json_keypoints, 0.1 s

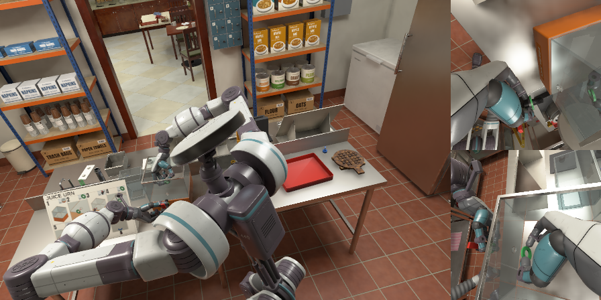R 605 -127 185, -76 24 -60, 61 56 -56, 14, tips 25 33 134, 26 80 135, 9 55 83. L 513 -13 154, -51 -86 2, -1 3 100, 10, tips 22 -37 153, 24 -77 154, 9 -56 79. Base. Camera -381 458 1191, 53 -59 -61, -79 -60 -11
{"right": {"points": [697.0, -155.8, 257.1, 594.8, -136.4, 194.9, 615.8, -117.3, 175.7], "thumb": [24.6, 33.0, 133.8], "index": [26.4, 80.5, 135.4], "middle": [8.5, 54.9, 82.7]}, "left": {"points": [574.0, 89.8, 152.2, 512.6, -12.9, 169.0, 513.0, -13.7, 139.4], "thumb": [22.2, -36.6, 152.9], "index": [23.8, -76.9, 154.1], "middle": [8.8, -56.3, 78.6]}, "base": [0.0, 0.0, 0.000]}

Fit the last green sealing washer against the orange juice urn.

{"right": {"points": [695.6, -155.0, 231.7, 598.1, -131.7, 165.0, 610.5, -120.6, 153.8], "thumb": [24.2, 34.7, 132.5], "index": [26.6, 76.5, 133.9], "middle": [8.5, 54.9, 82.6]}, "left": {"points": [586.4, 71.7, 143.9, 525.7, -31.9, 153.0, 525.2, -31.4, 133.0], "thumb": [25.5, -58.2, 146.5], "index": [27.7, -53.4, 145.2], "middle": [8.8, -56.3, 78.7]}, "base": [-0.1, -0.1, 0.000]}
